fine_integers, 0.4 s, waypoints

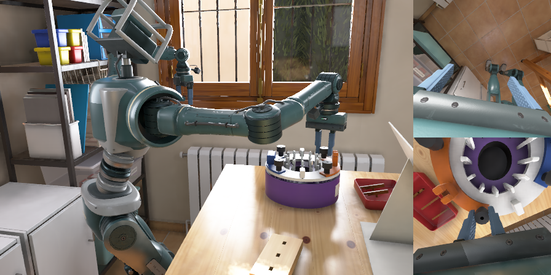R 503 -425 117, -1 0 -100, -51 86 1, 25. L 384 325 186, 0 0 -100, 0 -100 0, 110. Base. Camera -310 -1176 465, 46 85 -27, 88 -48 -3
50260,-42512,11720,8228,-30222,-62,2497,38439,32477,18598,31415,12,4,11000,0,0,0

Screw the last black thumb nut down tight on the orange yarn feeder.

50313,-42594,11720,18268,-25382,-94,4034,38448,32454,18614,31417,12,5,11000,-15,-8,-3
